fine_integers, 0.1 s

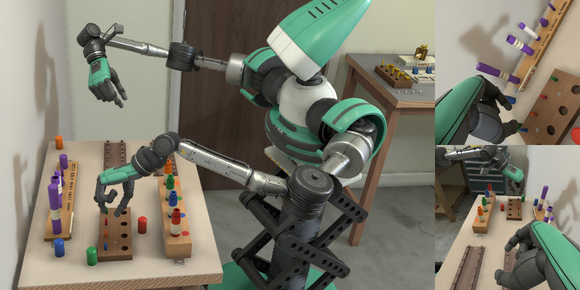R 530 -270 186, -48 31 -82, 53 85 0, 21, tips 15 22 124, 15 72 126, 7 43 74, -10 40 66, -22 39 60. L 688 108 96, 26 19 -95, -78 62 -9, 8, tips 15 -30 124, 16 -63 125, 6 -43 74, -10 -40 66, -21 -40 59. Base. Camera 956 1001 843, -45 -73 -51, -88 47 9
52997,-27020,18587,-7050,-24492,-2243,2075,1505,2195,12421,1515,7200,12571,671,4341,7391,-1018,4010,6597,-2152,3920,5965,68773,10758,9639,-12472,25282,854,799,1461,-3020,12418,1557,-6304,12537,622,-4335,7417,-997,-4023,6575,-2146,-3977,5869,0,0,0

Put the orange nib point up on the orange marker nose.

52981,-26998,18597,-7045,-24485,-2262,2064,1528,2229,12423,1551,7251,12491,669,4348,7409,-1032,4009,6519,-2122,3924,5976,69663,10165,6509,-13390,24516,971,793,1472,-3007,12416,1536,-6248,12529,612,-4340,7381,-1001,-4032,6599,-2087,-3986,5910,-5,-5,-1
